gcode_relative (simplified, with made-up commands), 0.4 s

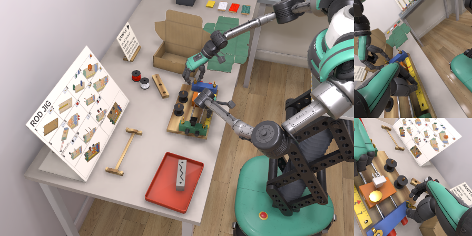R 531 -126 76, 0 0 -100, 89 46 0, 30, tips 15 24 124, 24 69 125, 7 68 125, -10 40 66, -22 40 58. L 430 40 45, 0 0 -100, 0 100 0, 0, tips 13 -42 125, 17 -52 126, 6 -43 68, -10 -41 60, -21 -40 55. Base. Camera 336 1060 1157, 15 -65 -75, -97 -23 1

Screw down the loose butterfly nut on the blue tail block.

T1 G91 G1 X11.2 Y22.9 Z0.5 A-0.3 B0.4 C0.0 S29.0
T1 M100 (thumb) 0.0 1.4 -0.5
T1 M100 (little) 0.5 -1.2 1.3
